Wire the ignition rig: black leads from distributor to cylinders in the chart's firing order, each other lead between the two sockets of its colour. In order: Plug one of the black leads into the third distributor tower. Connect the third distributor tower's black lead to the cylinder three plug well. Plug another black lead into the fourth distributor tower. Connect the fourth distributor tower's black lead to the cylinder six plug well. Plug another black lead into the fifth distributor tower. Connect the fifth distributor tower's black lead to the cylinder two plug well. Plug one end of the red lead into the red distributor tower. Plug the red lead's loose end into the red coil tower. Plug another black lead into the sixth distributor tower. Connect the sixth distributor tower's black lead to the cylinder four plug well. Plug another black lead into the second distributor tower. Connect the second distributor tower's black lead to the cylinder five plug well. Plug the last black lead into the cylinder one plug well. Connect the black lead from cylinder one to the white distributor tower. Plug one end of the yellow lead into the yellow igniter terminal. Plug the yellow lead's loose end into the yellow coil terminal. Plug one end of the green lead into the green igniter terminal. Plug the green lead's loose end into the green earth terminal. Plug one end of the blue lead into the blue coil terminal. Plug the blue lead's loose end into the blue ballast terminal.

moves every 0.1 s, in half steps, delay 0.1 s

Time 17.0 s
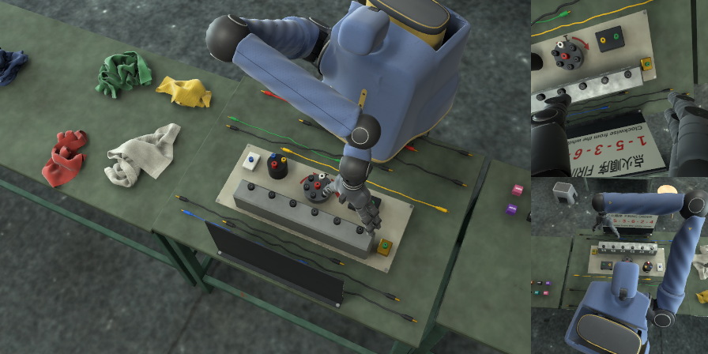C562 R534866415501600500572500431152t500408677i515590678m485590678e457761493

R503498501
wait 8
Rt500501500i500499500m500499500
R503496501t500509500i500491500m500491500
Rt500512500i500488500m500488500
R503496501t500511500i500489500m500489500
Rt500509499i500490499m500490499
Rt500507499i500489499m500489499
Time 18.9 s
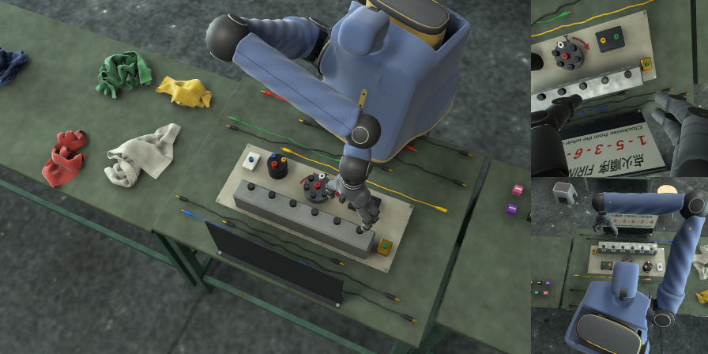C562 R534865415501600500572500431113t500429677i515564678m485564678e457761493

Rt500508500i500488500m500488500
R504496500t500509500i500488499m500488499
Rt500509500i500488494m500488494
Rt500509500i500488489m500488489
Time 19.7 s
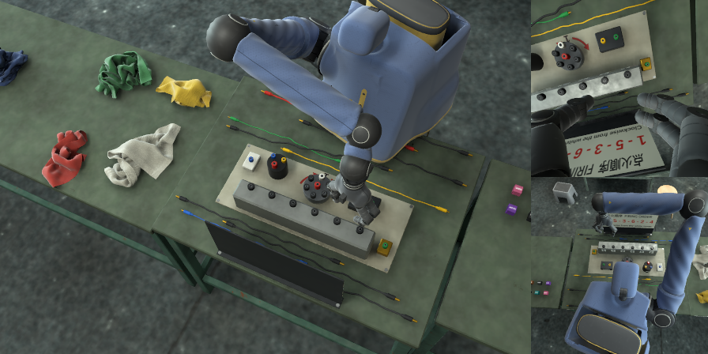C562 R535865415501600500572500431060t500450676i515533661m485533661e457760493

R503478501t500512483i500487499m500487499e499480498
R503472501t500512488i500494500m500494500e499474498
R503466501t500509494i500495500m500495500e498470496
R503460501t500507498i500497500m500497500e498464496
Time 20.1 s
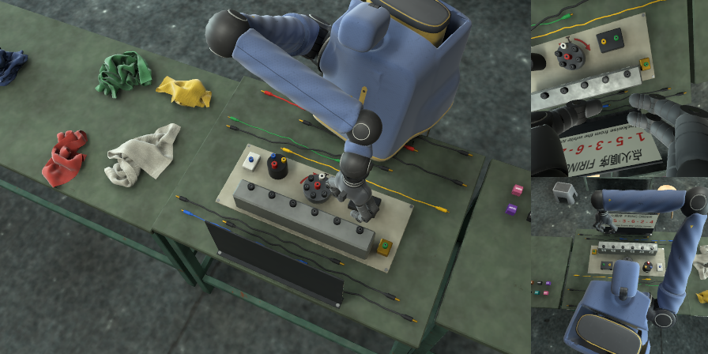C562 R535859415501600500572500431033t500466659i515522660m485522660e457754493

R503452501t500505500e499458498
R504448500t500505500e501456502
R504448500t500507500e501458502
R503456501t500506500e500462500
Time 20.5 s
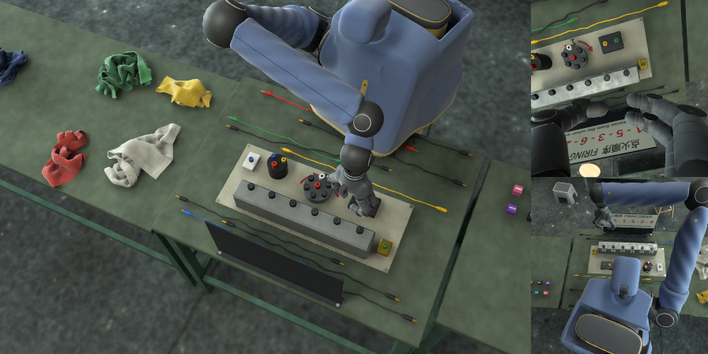C562 R535849415501600500572500431024t500473659i515519660m485519660e457744494

R503460501t500502500e499464498
R503460501t500502499i500498499m500498499e499464498
R503462501t500505497i500495498m500495498e498464496
R503460501t500501500i500500501m500500501e498462496
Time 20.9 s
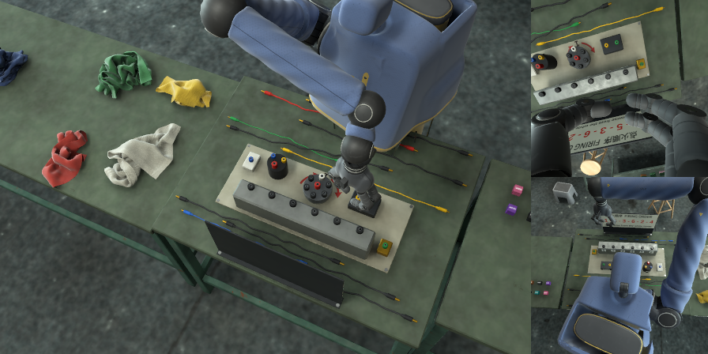C562 R535840415501600500572500431018t500478658i515518660m485518660e457736494

R503458501t500501501i500502501m500502501e499460498
R504456500i500503501m500503501e499460498
R504454500e499460498
R503456501e499462498
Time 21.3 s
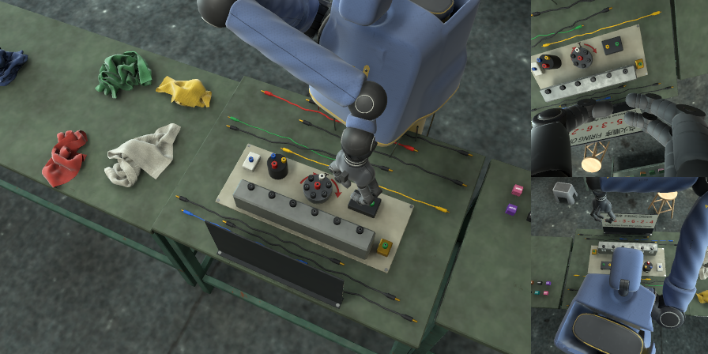C562 R535831415501600500572500431017t500479659i515519660m485519660e457726494

R503460501e499464498
R503460501e499464498
R503460501e499464498
R503460501e499464498
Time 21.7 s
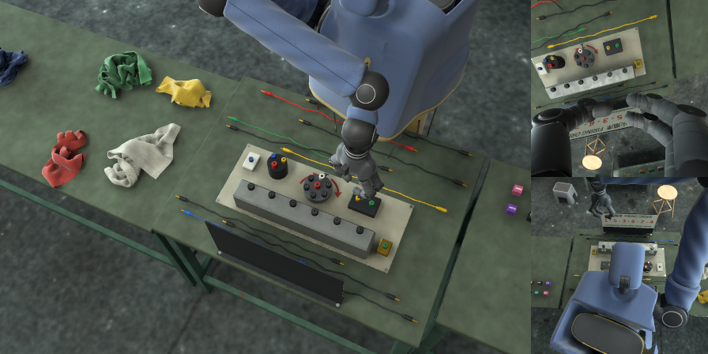C562 R535822415501600500572500431017t500479659i515519660m485519660e457718494

R503460501e498464496
R504460500e498462496
R504458500e499462498
R503458501e499462498
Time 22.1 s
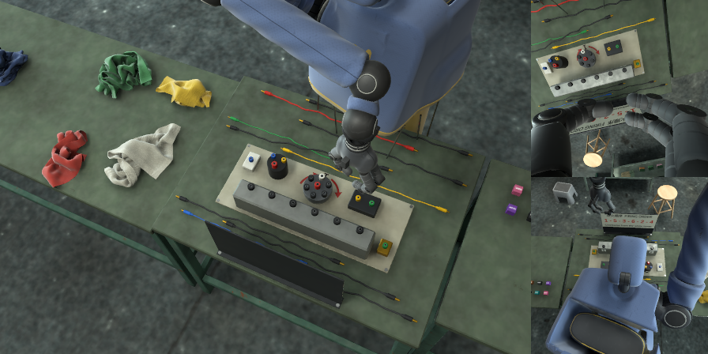C562 R535813415501600500572500431017t500479659i515519660m485519660e457709494

R503460501e497462499
R503458501e499462498
R503458501e499462498
R504458500e499462498
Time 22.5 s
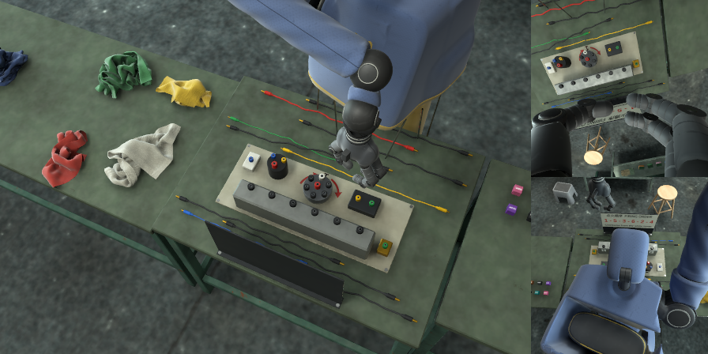C562 R535804415501600500572500431017t500479659i515519660m485519660e457700494

R504460500e498464496
R503460501e498464496
R503460501e497464497
R503458501e499460498
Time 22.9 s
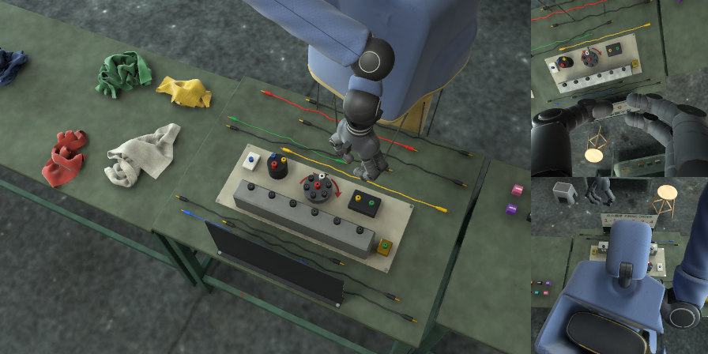C562 R535796415501600500572500431017t500479659i515519660m485519660e457691494

R503456501e499460498
R505456502e499460498
R505456502e499460498
R503458501e499462498
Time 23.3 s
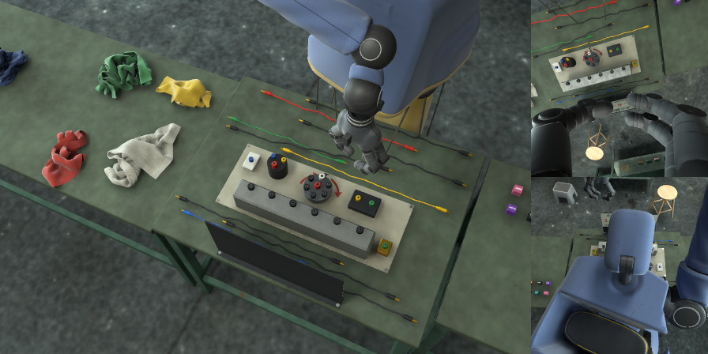C562 R535786415501600500572500431017t500479659i515519660m485519660e457682494

R503460501e499464498
R503462501e498466496
R504464500e498466494
R504468500e497466493
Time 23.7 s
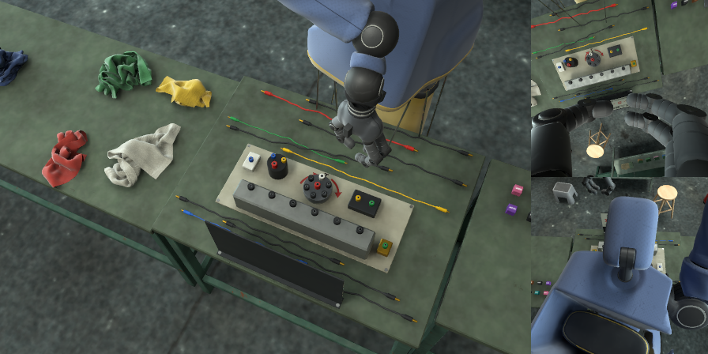C562 R535778415501600500572500431017t500479659i515519660m485519660e457673494

R503476501e498474494
R503484501e497484497
R503490501
hold
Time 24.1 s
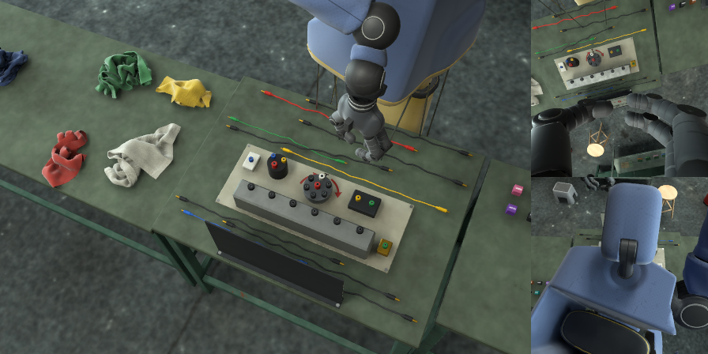C562 R535774415501600500572500431017t500479659i515519660m485519660e457669493

hold
hold
hold
B495501503
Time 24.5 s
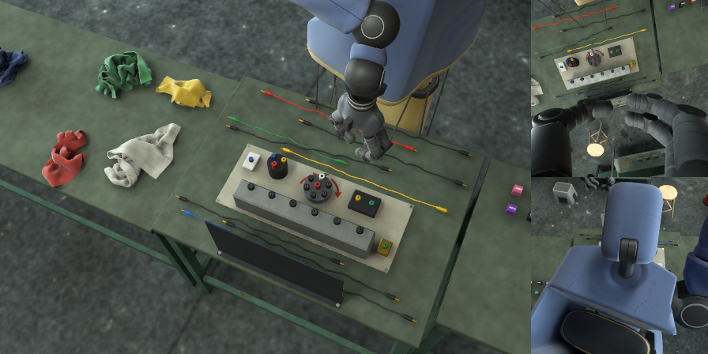C562 R535773415501600500572500431017t500479659i515519660m485519660e457669493

B485503507
B474506513
B464508518
B455510523
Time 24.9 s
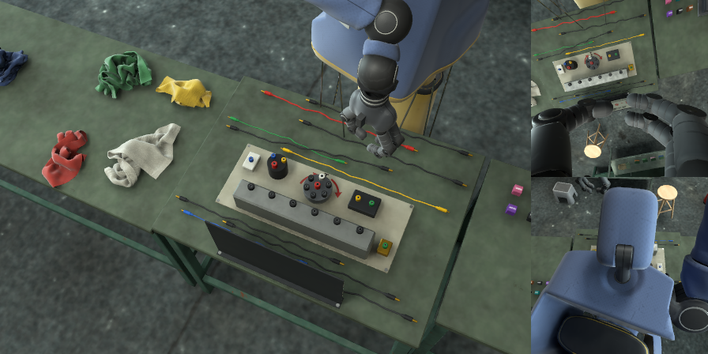C562 R548773420501600500575499433017t500479659i515519660m485519660e468669496

B447512526
B441513529
B438513531
B438513531
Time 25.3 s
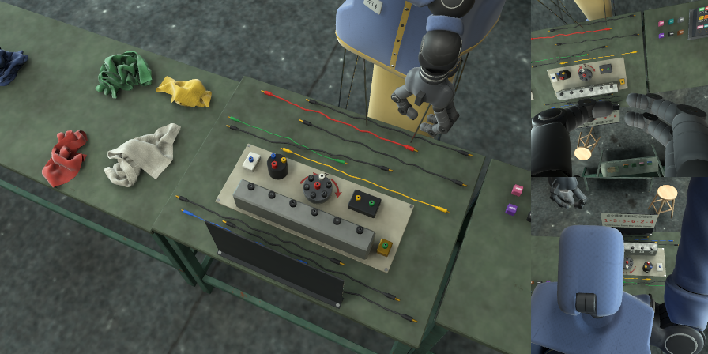C562 R582773434500600500580500440017t500479659i515519660m485519660e494669502

B439512530
B442512529
B447511527
B454510523
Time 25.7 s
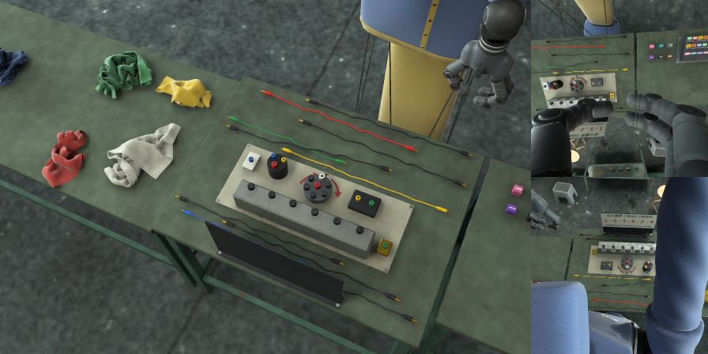C562 R613773451500600500585500448017t500479659i515519660m485519660e520669511

B463508518
B473506513
B484504508
B495503504
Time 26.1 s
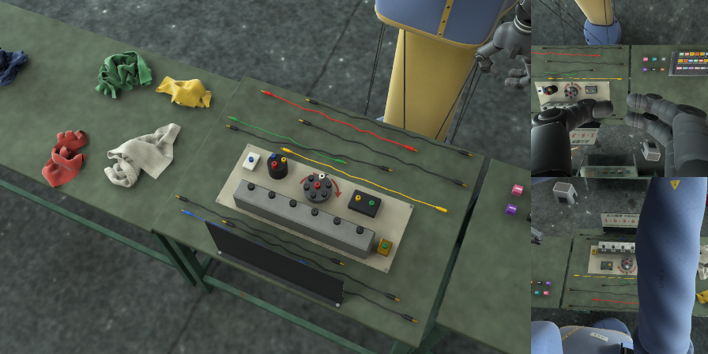C562 R628773460500600500587500451017t500479659i515519660m485519660e532669516

B499509506
B499520513
B498532521
B497542528
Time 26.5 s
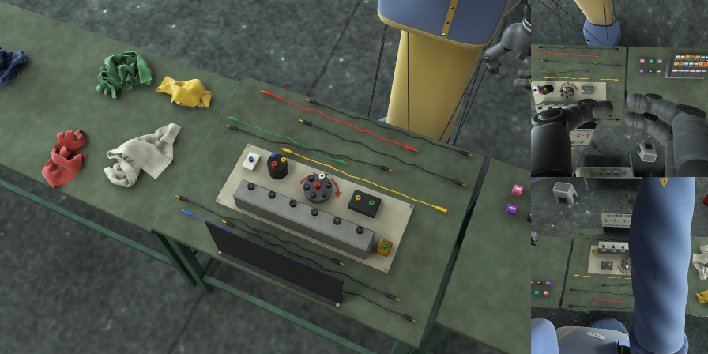C562 R638773457502600500589499455017t500479659i515519660m485519660e544669509

B495550533
B494555536
B494558538
B495557538
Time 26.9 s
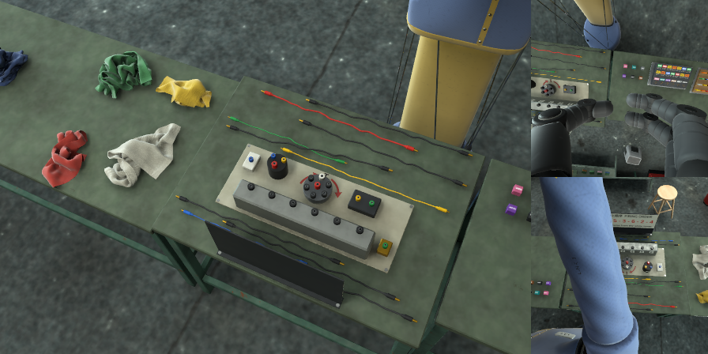C562 R679773451500600500594500465017t500479659i515519660m485519660e576669493

B495554536
B495547532
B496539526
B498530520
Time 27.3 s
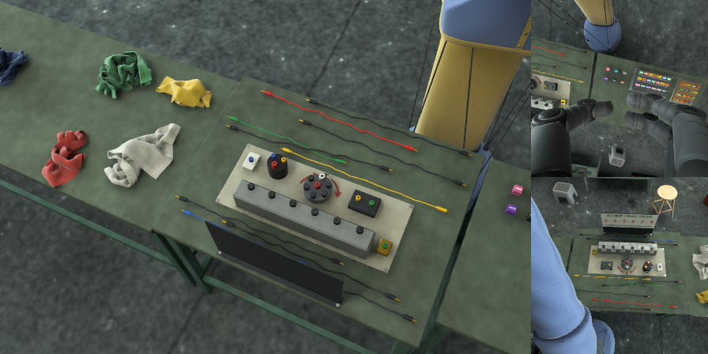C562 R712774448500600500597500474017t500479659i515519660m485519660e605669480

B499518512
hold
hold
hold
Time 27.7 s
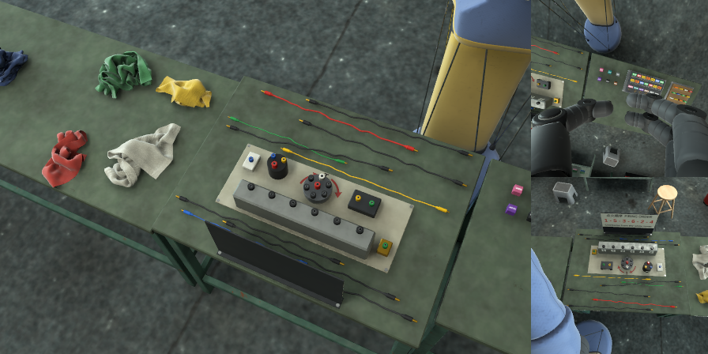C562 R718773449500600500597500476017t500479659i515519660m485519660e611669478

hold
hold
hold
hold
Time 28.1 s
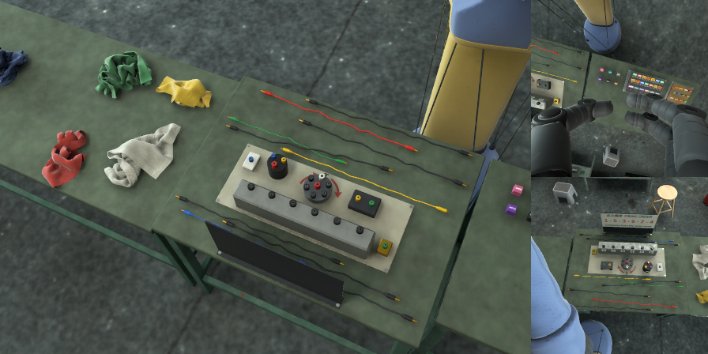C562 R719773449500600500597500476017t500479659i515519660m485519660e612669478

hold
hold
R484514494500494500500
R468530481499488498500
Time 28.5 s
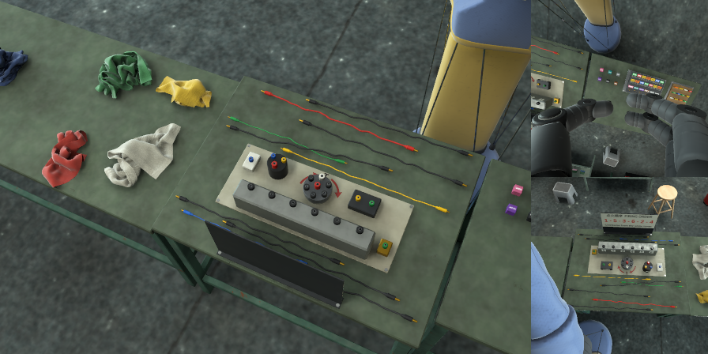C562 R717775448500600500598500478017t500479659i515519660m485519660e611669477

R452548468499486498500
R440560460502484499500
R433568455501482497500e445534478
R427574451499482498500
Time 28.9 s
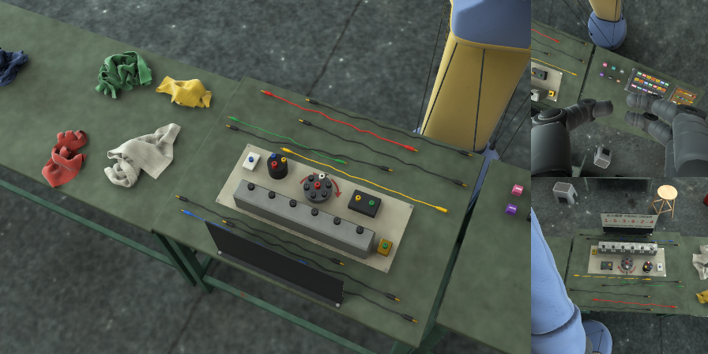C562 R704788439502600501599498490017t500479659i515519660m485519660e600676473

R425574451497482499500
R425574451497482499500
R424576450499482498500e446542480
R426576449499482498500e452540484
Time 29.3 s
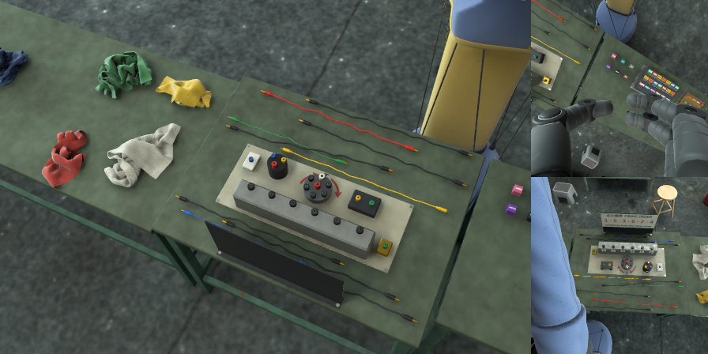C562 R687805427503600501600497504017t500479659i515519660m485519660e587685468

R427574451497482499500
R426576449498482501500
R426574449497482499500
R427576451497480499500e459544485
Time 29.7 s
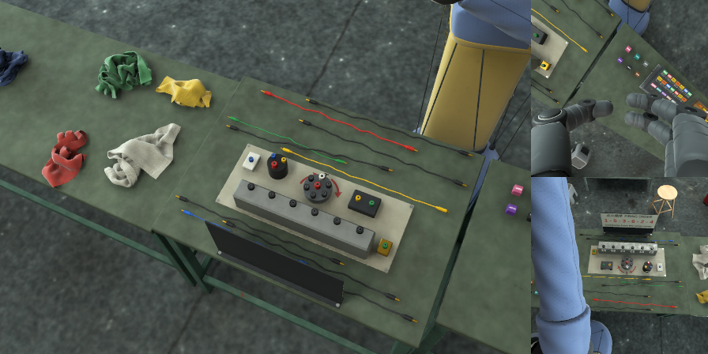C562 R670822415504600501598495518017t500479659i515519660m485519660e576695464

R424576450497480499500e464540487
R426574449497482499500
R424574450497482499500
R424576450497480499500
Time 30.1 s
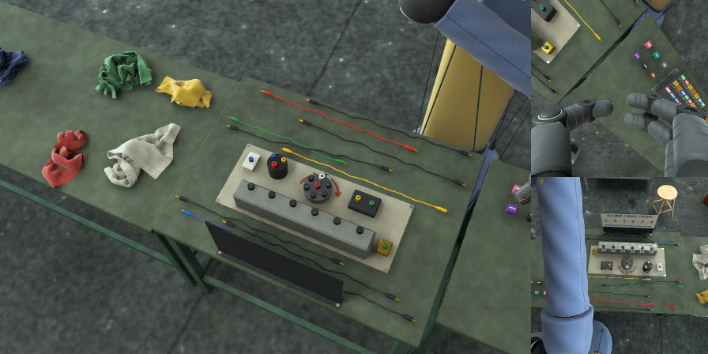C562 R652840403506600502594494533017t500479659i515519660m485519660e568704462

R424576450497480499500e477546486
R426574449498480501500e479550485
R428574448496480500500e462580481
R426576449496480500500e456586484
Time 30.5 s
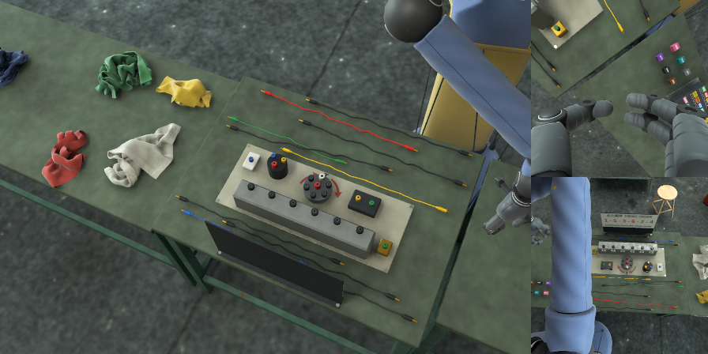C562 R635857391506600502588494547017t500479659i515519660m485519660e561717459

R424574450497478499500e459590485
R424576450497478499500e468588485
R424576450497480499500e471590488
R425574447496478500500e477590488
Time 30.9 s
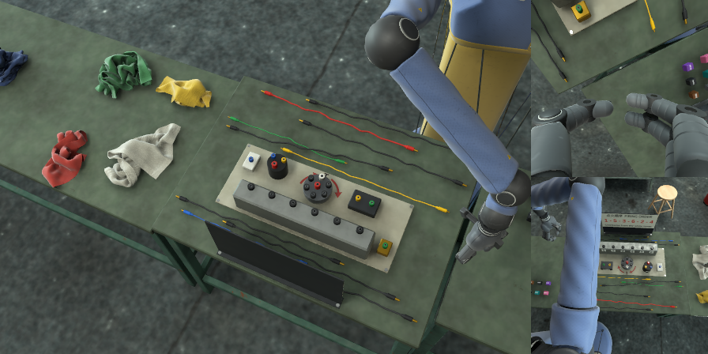C562 R617875379508600502579493561017t500479659i515519660m485519660e554735456

R428574448496478500500e484592487
R429574450496480500500e491584489
R427578451496478500500e495592489
R426576449496478500500e505586487
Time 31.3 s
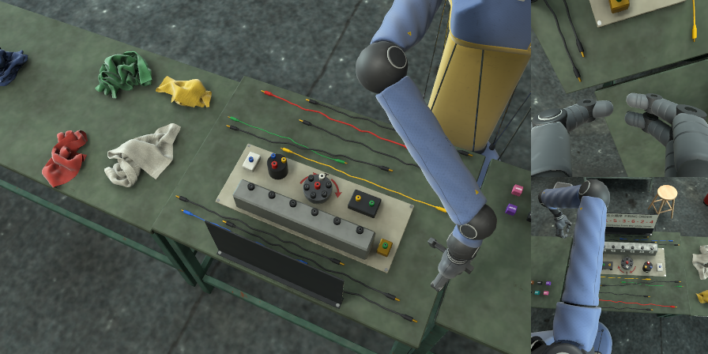C562 R601892367508600502567493574017t500479659i515519660m485519660e551753454

R426578449496480500500e516592487
R431578449496480502500e527594482
R433584455498480501500e537606484
R439580454496482500500e546600480
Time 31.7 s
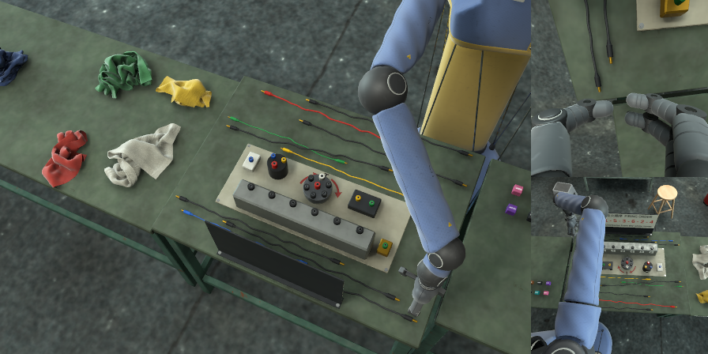C562 R584910356509600503554493584017t500479659i515519660m485519660e555773451

R456584469496486500500e550592485
R473572477496490502500e554592490
R490560491
R502546499
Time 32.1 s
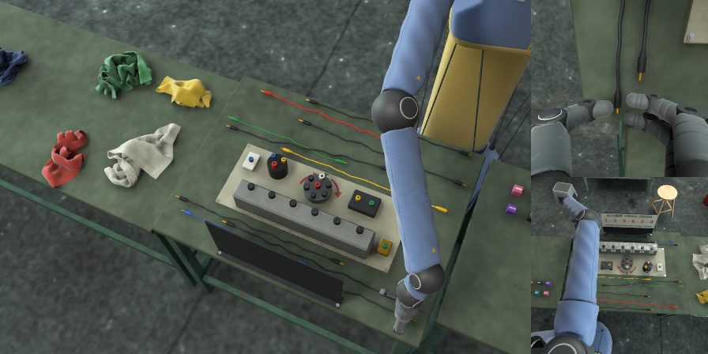C562 R576928351509600503547493588017t500479659i515519660m485519660e564790449

R504522500
hold
hold
hold
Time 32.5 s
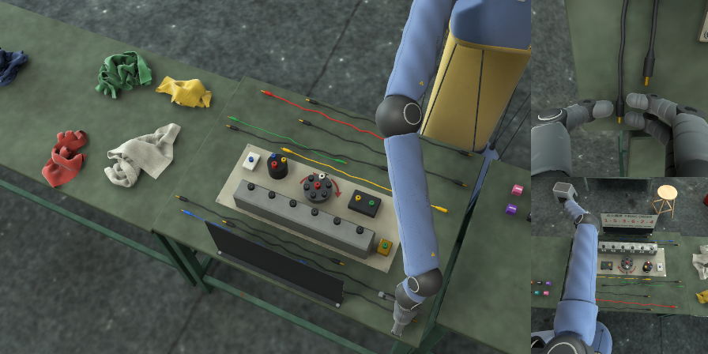C562 R576931350509600502547494588017t500479659i515519660m485519660e565793449

hold
hold
R504496505
R506496504
hold
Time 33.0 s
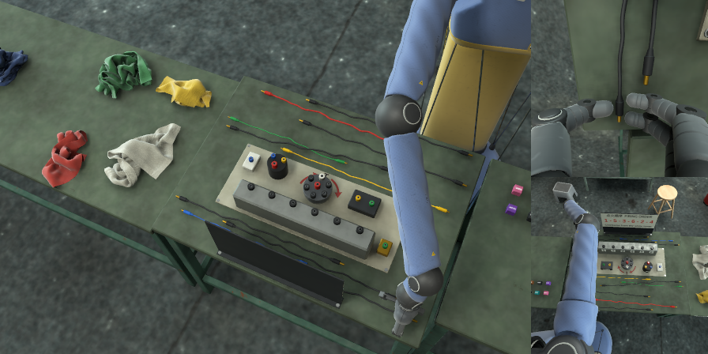C562 R576931350509600502547494588017t500479659i515519660m485519660e565793449

hold
R502496504
hold
R502498504
R502502504500498500500
R501506506500496500500
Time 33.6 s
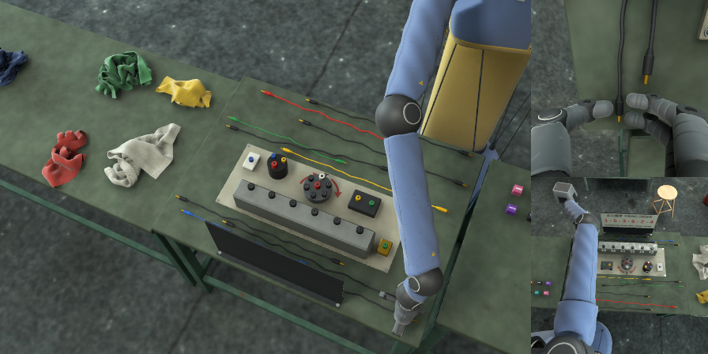C562 R576932351509600502547494588017t500479659i515519660m485519660e566793448

R501506506498494501500
R502506504
R505504502
R507504501
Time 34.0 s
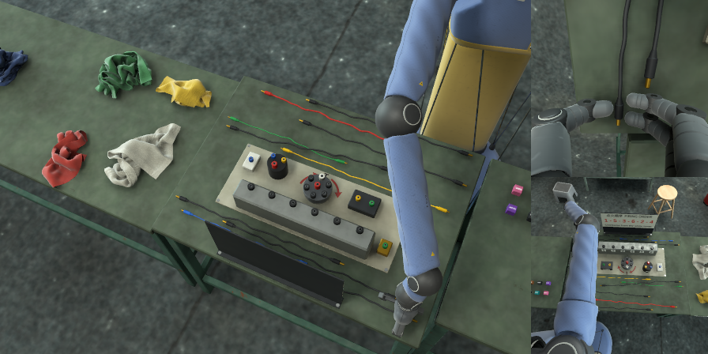C562 R576934351509600501544495589017t500479659i515519660m485519660e566794449

R509504501
R510506502
R510506502
R507504501500500500500
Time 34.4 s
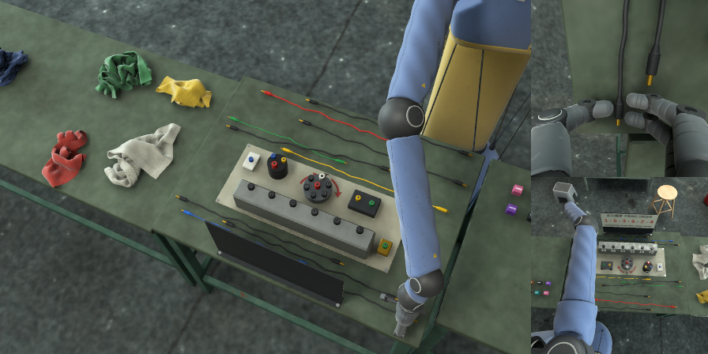C562 R578936350509600501544495589017t500479659i515519660m485519660e568796448

R507504501
R507504501
R502494504
R500494504
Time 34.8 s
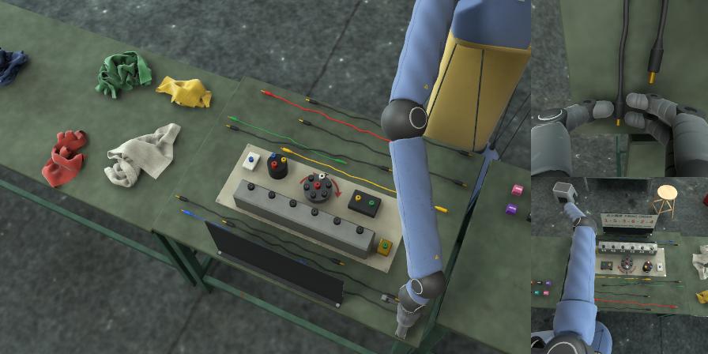C562 R579936350509600501544495589017t500480658i515519660m485519660e569797448

hold
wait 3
R502498506
R502500504
R502500504
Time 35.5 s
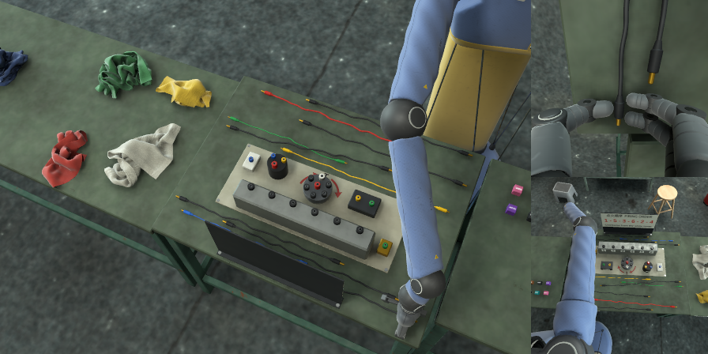C562 R578936350509600501544495589017t500480659i515519660m485519660e569797448

hold
hold
Rt500505500i500495500m500495500
R502496504
Rm500495500
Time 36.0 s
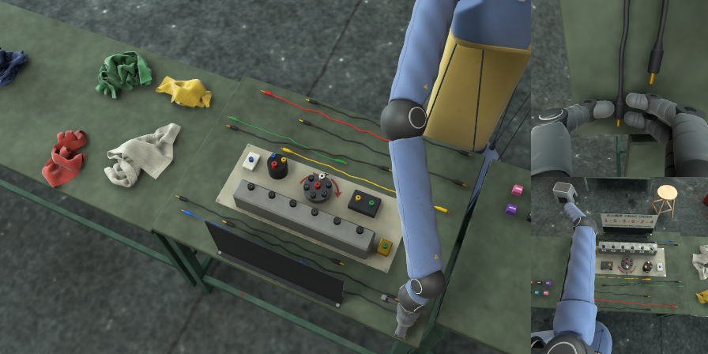C562 R578936350509600501544495589011t500483658i515516660m485516660e569797448

Rt500499500i500500501m500499500
Rt500502498i500498498m500497498
Rt500505496i500495497m500495497
Rt500509495i500493496m500493496
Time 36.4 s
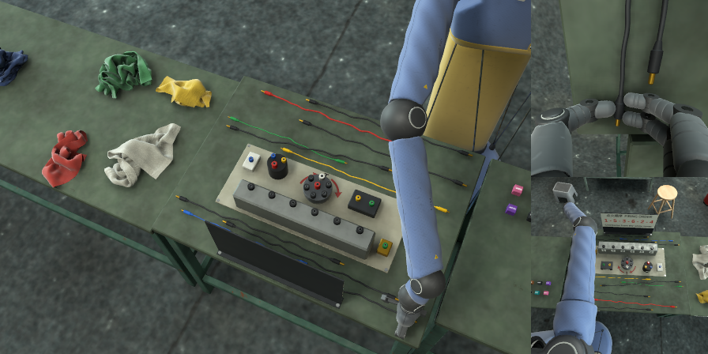C562 R578936350509600501544495589009t500483658i515515659m485515660e569797448

Rt500508496i500494497
Ri500494497
Rm500493497
Rt500507497i500493497
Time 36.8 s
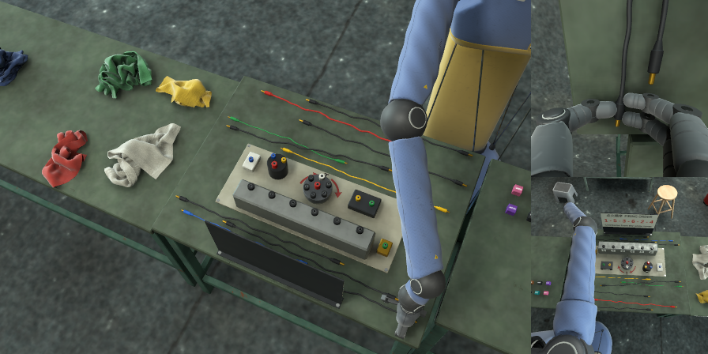C562 R578936350509600501544495589008t500485657i515515659m485515660e569797448

hold
R502496506
R501496506
hold
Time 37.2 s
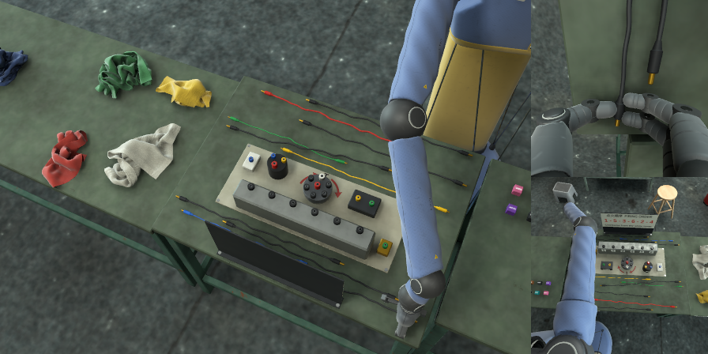C562 R578936350509600501544495589007t500485657i515514659m485514660e568796448

hold
hold
R502476504
R502452504
R504426500501502497500
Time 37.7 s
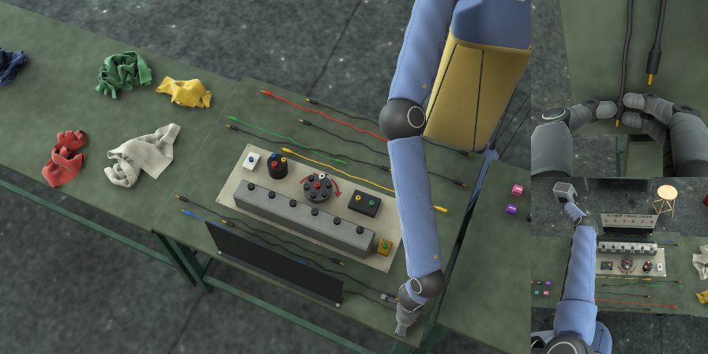C562 R578933350508600501544495589007t500485657i515514659m485514660e565792448

R511410500502504495500
R517394495502510490500
R526380489502516484500
R528376490505520481500
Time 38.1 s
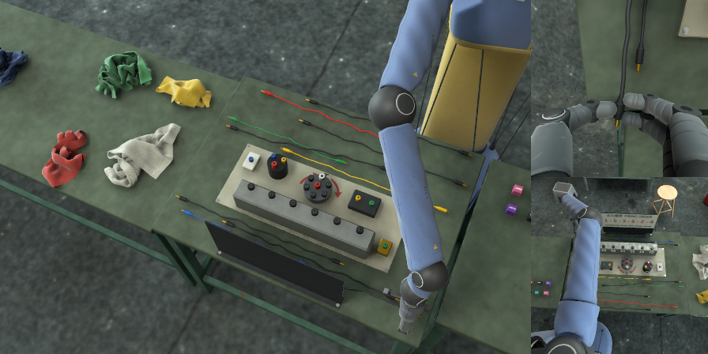C562 R581913349514599501549492587007t500485657i515514659m485514660e557779450

R531376496507522480500
R531378506507524482500
R529376518508524483500
R525378528510524483500e463450520
